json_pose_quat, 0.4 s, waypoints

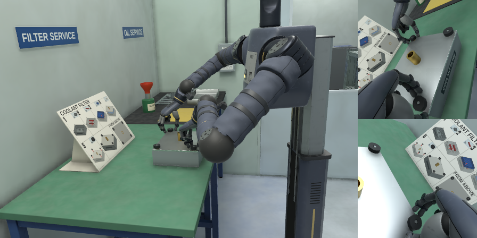R 425 -311 940, -1 -1 -100, 97 22 -1, 38, tips 16 20 124, 24 74 126, 7 72 126, -10 40 66, -22 39 60. L 333 -60 942, 0 0 -100, -56 83 0, 37, tips 16 -21 124, 24 -73 125, 6 -73 125, -10 -40 66, -21 -39 60. Base. Camera 426 1074 1396, -3 -96 -28, -100 5 -6
{"right": {"position": [0.425, -0.311, 0.940], "rotation": [0.002, -0.623, -0.782, 0.004], "gripper": 0.038, "thumb": [0.016, 0.020, 0.124], "index": [0.024, 0.074, 0.126], "middle": [0.007, 0.072, 0.126], "ring": [-0.010, 0.040, 0.066], "little": [-0.022, 0.039, 0.060]}, "left": {"position": [0.333, -0.060, 0.942], "rotation": [0.000, -0.292, 0.956, -0.002], "gripper": 0.037, "thumb": [0.016, -0.021, 0.124], "index": [0.024, -0.073, 0.125], "middle": [0.006, -0.073, 0.125], "ring": [-0.010, -0.040, 0.066], "little": [-0.021, -0.039, 0.060]}, "base": [0.000, 0.000, 0.000]}

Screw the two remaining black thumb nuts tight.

{"right": {"rotation": [0.002, -0.617, -0.787, 0.000], "gripper": 0.032, "thumb": [0.014, 0.026, 0.125], "index": [0.024, 0.072, 0.125], "middle": [0.007, 0.068, 0.126], "little": [-0.022, 0.039, 0.059]}, "left": {"thumb": [0.015, -0.020, 0.124]}}
